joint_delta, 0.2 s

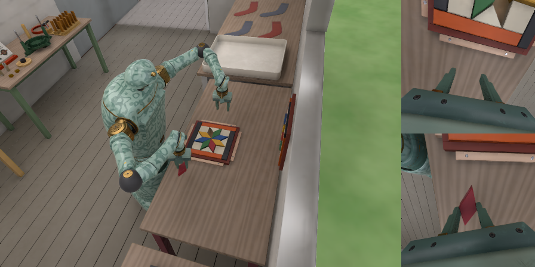R joints 116 57 -103 136 125 -102 5, 384 -216 92, 0 -1 -100, 97 25 -1, 37. L joints 119 55 -109 114 125 -97 -3, 481 257 88, 0 0 -100, -100 0 0, 56. Torso joints 218. Base. Camera 822 -946 1242, -26 62 -74, 95 30 -9

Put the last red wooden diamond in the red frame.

R484376518453496521506494 L499527500496500488476500 B500500500
